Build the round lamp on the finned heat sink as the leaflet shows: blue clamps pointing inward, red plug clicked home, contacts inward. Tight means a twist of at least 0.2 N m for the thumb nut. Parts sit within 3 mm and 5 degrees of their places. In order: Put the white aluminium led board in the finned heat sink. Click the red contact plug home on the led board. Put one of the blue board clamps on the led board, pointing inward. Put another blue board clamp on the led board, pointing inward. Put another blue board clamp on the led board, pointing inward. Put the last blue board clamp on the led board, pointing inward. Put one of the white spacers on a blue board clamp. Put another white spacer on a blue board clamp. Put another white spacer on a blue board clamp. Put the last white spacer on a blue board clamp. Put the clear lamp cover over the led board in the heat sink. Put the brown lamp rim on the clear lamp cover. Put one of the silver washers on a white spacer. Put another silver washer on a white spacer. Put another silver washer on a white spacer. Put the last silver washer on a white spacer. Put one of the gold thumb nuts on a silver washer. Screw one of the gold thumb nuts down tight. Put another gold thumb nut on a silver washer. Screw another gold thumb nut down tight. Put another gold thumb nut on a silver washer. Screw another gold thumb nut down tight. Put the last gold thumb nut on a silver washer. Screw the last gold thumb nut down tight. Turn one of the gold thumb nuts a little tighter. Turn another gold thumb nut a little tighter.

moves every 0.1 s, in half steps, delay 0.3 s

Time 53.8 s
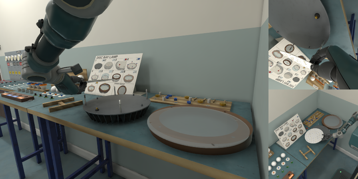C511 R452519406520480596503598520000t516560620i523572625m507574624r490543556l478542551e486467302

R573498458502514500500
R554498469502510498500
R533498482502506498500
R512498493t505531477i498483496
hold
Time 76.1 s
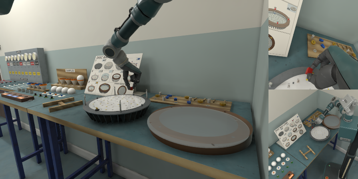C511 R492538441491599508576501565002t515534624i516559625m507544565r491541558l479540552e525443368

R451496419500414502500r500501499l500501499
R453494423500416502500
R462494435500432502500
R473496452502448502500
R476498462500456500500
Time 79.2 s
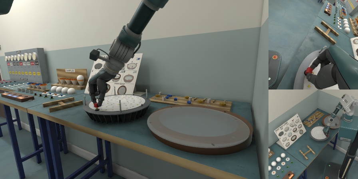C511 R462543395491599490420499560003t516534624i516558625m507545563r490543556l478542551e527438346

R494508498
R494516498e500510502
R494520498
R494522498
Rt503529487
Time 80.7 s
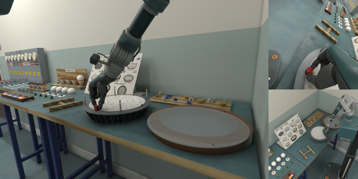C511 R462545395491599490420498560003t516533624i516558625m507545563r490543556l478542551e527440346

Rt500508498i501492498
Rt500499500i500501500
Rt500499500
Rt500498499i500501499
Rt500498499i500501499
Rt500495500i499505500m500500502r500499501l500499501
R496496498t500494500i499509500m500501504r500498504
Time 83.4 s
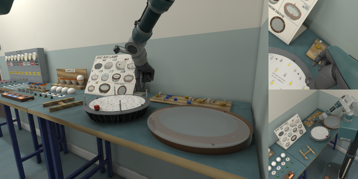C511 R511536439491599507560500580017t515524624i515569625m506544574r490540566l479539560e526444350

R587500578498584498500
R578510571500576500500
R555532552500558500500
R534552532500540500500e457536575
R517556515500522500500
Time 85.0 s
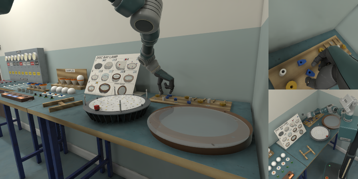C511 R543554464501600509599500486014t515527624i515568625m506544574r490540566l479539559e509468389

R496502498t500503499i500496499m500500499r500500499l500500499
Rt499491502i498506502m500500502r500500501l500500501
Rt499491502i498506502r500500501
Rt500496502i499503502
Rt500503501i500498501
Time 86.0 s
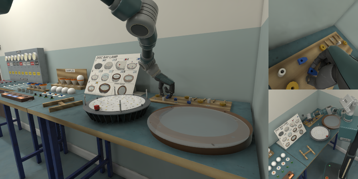C511 R543557464501600509599500485009t515530625i515563626m506543574r490540566l478539559e508469390

Rt501507497i501492497m500500498r500500499l501500499
R494502498t501511496i502488495m500500497r500500497l501500497
R494482498t501512496i502487495
R490460495t501512496m500500497r500500497
R466454492500498500500t501513496i502488496m500500497r500500497l501500498
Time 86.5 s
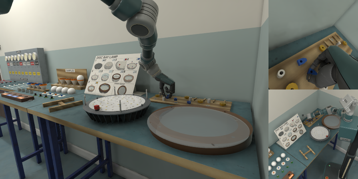C511 R544557463502600509599500485004t515533625i515560626m506544574r490540565l479539559e508469390

R435462488500494500500m500500497l501501498e521480477
R405466484500488500500m500500497r500500497l500501498e519482477
R389464481500486502500m500500497r500501497l500500498e515488479
R381464478500486502500e511492485
R379462478500486500500m500500497r500501498l500501498
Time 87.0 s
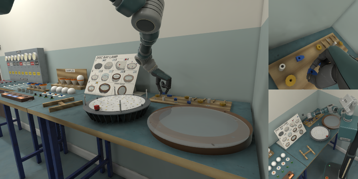C511 R534549462501600509599500488003t515533624i516559625m506544569r490540561l479540555e513464384

R377462480500486500500
R377462480500486500500
R377464478498486500500m500501498r500501498l500501499e489506519
R377464478498486502500e484508527
R387466481500486502500e480510529
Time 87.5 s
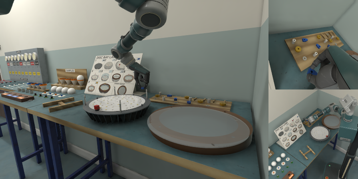C511 R503539456500600509600500501003t515533624i516559625m506544565r490541558l478541552e514464382

R403472484500488500500m500500499r499502499
R437492490500492500500
R466510494
R488512495
R494504498
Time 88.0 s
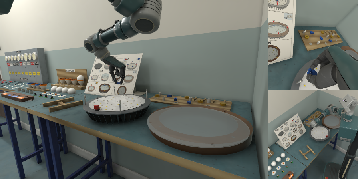C511 R474530451499600509599500513004t515533624i516559625m507545563r490542556l478542551e509467389

hold
hold
R499506510498500500500
R501514518498502500500
R499518514
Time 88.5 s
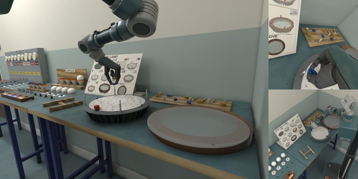C511 R472532451498600509599501514004t515533624i516559625m507545563r490543556l478542551e508468390

R498516504
R498510498
Rt503513496
hold
hold
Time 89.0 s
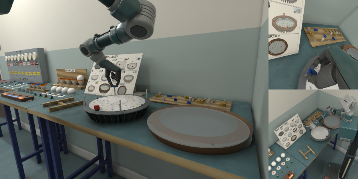C511 R472536453498600508599501513004t515533624i516559625m507545563r490543556l478542551e506470391

hold
hold
hold
R500498498t500512496
hold
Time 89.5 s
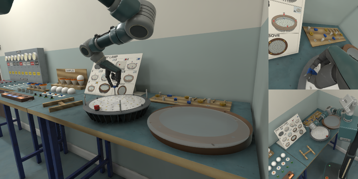C511 R472536453498600508599501513004t516533624i516559625m507545563r490543556l478542551e506470391

hold
R498520500500494498500t501512497i502490497
R498540500500490498500t501510497i501491497
R500546498502488498500t501509498i501492498e498508496
R500540498502490498500i501493498r500500501
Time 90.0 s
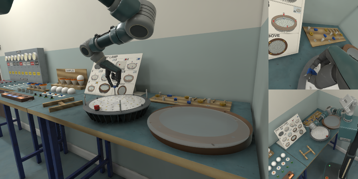C511 R472538454498600508599500515004t516533624i516559625m507545563r490543556l478542551e506471391

R500524500t501508498i501494498m500500501
R498508500500498500500m500500502r500499501l501499501
Ri500495499r500499501
Rt500508498m500499502r500499502l501499501
Rt500506499i500496499r500500501l500500501
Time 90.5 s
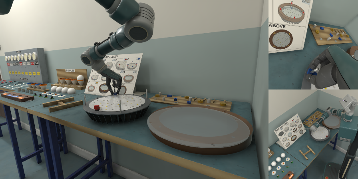C511 R472546453499600508598500521005t516532625i516559625m507545564r490543557l478542552e505473390

Rt500502499i500499499m500500499r500501500l500501500
Rt500499500i500500499m500501499r500501499
Ri500501500r500500499l500500499
Rt501498500i500502500
Rt501498500i500503500
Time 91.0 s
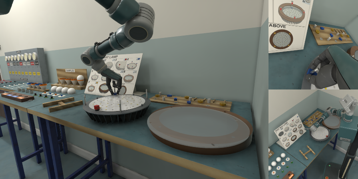C511 R472546454498600508598500522006t515531625i516560625m507545564r490543558l478541552e506472390

R498496496t500495500i499506500m500499501r500500501l500500501
R499482492i500506500m500498504r500498503l501498503
R499468484m500499503r500498506l501498506
R500474474i500502500m500498505
R502490466t500500499m500500506r500500504
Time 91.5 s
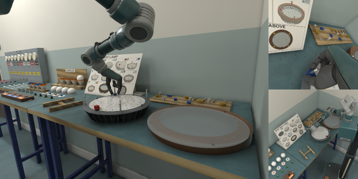C511 R473545453499600508598500521013t515526625i515565625m507544566r490542558l478541553e506472390

R502498474r500500502l500500502
Rm499501504r500500502
Rr500500502
Rl501500501
R496500500
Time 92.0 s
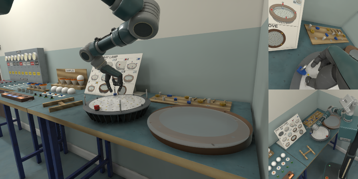C511 R473541447499600509598500521015t515526624i515567625m507543573r490540564l478539559e509470386

R496508508
R495516514502500502500
R497520512
R500518502
R504510498
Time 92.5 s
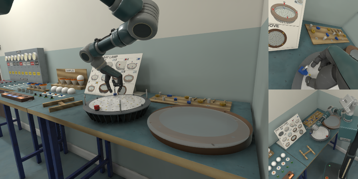C511 R473543449498600509598500521015t515526624i515567625m506543574r490540566l479539560e508471387

R508502497
hold
hold
hold
R500500498
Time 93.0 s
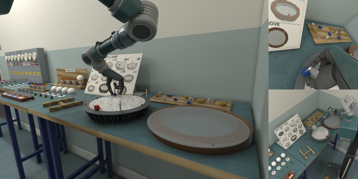C511 R474546450497600509598501521015t515526624i515567625m506543574r490540566l479539560e508472386

hold
hold
hold
hold
hold
R496494498
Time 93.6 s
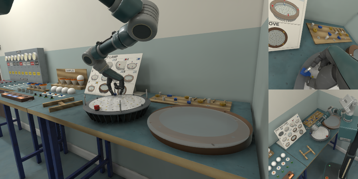C511 R475546450497600509598501522015t515526624i515567625m506543574r490540566l479539560e508472386

R494486498e506488502
R496476498
R496472496
R493482492
R489494485
R489500487
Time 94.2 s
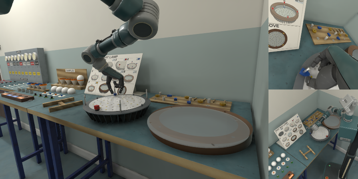C511 R474542449497600509598501521015t515526624i515567625m506543574r490540566l479539560e509470386

hold
hold
R498500500
R500498500
R506484498
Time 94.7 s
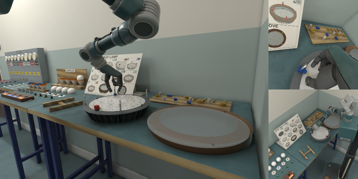C511 R473541447497600509598501521015t515526624i515567625m506543574r490540566l479539560e509470386

R518472495500502500500
R553482491500504500500
R589500490500506500500e537466456
R611508487500508500500e539460448
R619508485500510500500e533462446
R619510483500510500500e527466448
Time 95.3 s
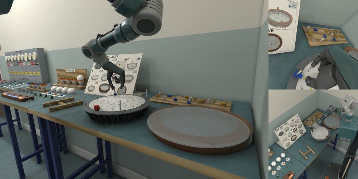C511 R481538447498600509598501520015t515526624i515567625m506543574r490540566l479539560e515465380

R619510485500508500500e523470453
R621508486500508500500e518472461
R621508486500510500500e514476467
R621508486500510498500e510482475
R619508485500510498500e507488482
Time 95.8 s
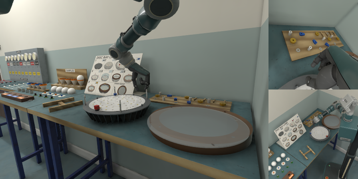C511 R514541443498600509599501511015t515526624i515567625m506543574r490540566l479539560e522456367

R619508485500510498500e505490488
R617508485502508500500
R607508485502508500500
R591508486500508498500
R559514492
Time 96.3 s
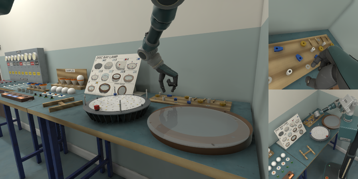C511 R547544440499600509600501502015t515526624i515567625m506543574r490540566l479539560e524453363

R528520496500502498500
R508514499
hold
hold
hold
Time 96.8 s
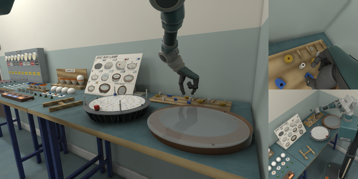C511 R565549438499600509600501498015t515526624i515567625m506543574r490540566l479539560e523455365

hold
hold
R495518490500508500500
R493536482500516502500
R495542484498512502500
R496534494500506500500
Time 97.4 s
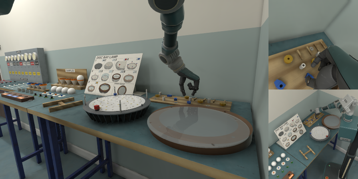C511 R565550438500600509600501496015t515526624i515567625m506543574r490540566l479539560e522456366

R496520496
R496506498
hold
Ri499501500
Rt499502500i499498500
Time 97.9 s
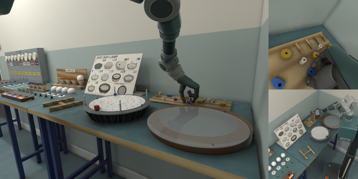C511 R565557436500600509599501489015t515526624i516567625m506543574r490540566l479539560e520460368

R496500498t500504500i500496500
hold
R496500498t500503500i500495500
Rt500503500i500495500
Ri500494500
Rt500503501i501493500
Rt500503500i501493499
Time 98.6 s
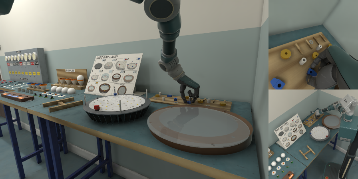C511 R565557436500600509599501489009t515530624i515565626m506543574r490540566l479539560e520460368

Rt500504500i501492499
Rt500502499i500495498
R494498500t500507498i501491497m500500499r500500499l500500499
R494482500t501511497i502488496m501500497r500500497l500500497
R494462498500496500500t501513496i502488496l501500497
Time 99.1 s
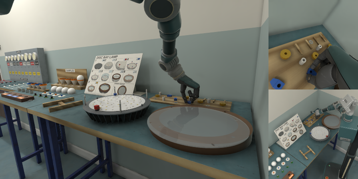C511 R565557435500600509599501489005t515532625i516560626m506543574r490540566l479539560e520460368

R483460489500480500500m500500497r500500497e516464469
R467470476500460500500m500500497r500500497l501501497
R450478465500440500500m500500497
R437480458500424500500m500500497r500500497
R431478456502416502500m500500497r500500497l500500498
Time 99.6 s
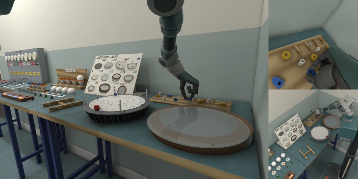C511 R562551434499600509600501500003t515533624i516558626m506543571r490540563l479539557e524453361

R429480453502412502500
R427480453500412502500m500500497r500501497l500500498
R429480455500416502500
R450486469502440500500m500500497l500501499
R473492482502468500500
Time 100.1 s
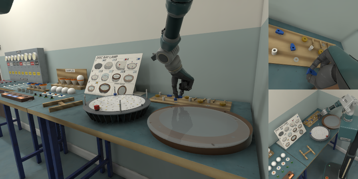C511 R545546423492600506575502566004t515533624i516558626m507544567r490540558l479540553e526439342

R483496491500482502500m500501498r499501499l500501499
R485496491500484502500
R485496491500482502500
R485496489500482500500r500502499l500501500
R483496489500484500500
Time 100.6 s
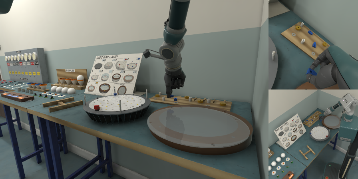C511 R536543417489599503543502590004t515533624i516558626m507544563r490541556l478541551e526434337

R481496489500484500500
R483496491500484500500
R481496489500484500500
R481496489500484500500
R481496491500484500500
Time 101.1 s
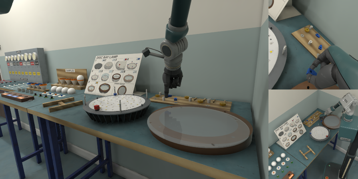C511 R532542415489599501528502596004t515533624i516558626m507545563r490543556l478542551e526432336

R481498491500484502500
R481498491500484502500e498502496
R482496493500482502500e498506494
R478496495502482502500e499506492
R480490495502482502500e500498494
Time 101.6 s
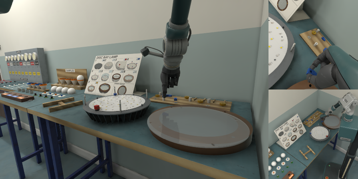C511 R529541412489599499515502599004t515533624i516558626m507545563r490543556l478542551e526430335

R480492497500484500500
R482492497500484500500
R482494495500486500500
R484494495500486500500
R484494495500486500500
